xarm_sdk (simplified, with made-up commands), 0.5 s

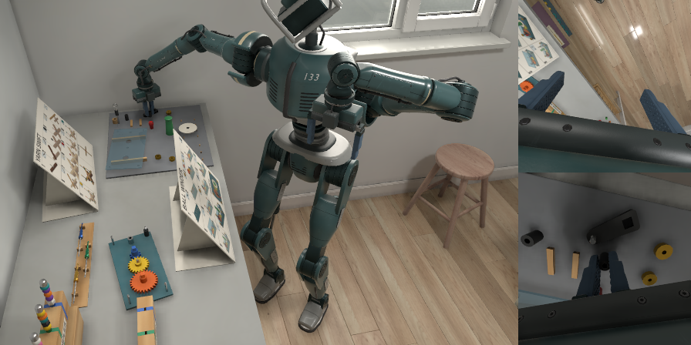R 54 -757 822, 0 -1 -100, -95 32 0, 14. L 358 259 1247, 0 0 -100, -4 100 0, 110. Base. Camera 1254 650 1932, -64 -44 -63, -57 82 2
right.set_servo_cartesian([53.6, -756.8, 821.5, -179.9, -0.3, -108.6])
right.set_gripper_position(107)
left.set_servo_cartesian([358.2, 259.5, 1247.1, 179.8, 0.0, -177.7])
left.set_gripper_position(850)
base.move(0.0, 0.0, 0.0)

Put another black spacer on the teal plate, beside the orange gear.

right.set_servo_cartesian([73.2, -744.7, 873.5, -179.9, -0.3, -108.7])
right.set_gripper_position(2)
left.set_servo_cartesian([358.1, 259.9, 1247.0, 179.9, 0.0, -177.7])
base.move(0.1, 0.1, 0.0)
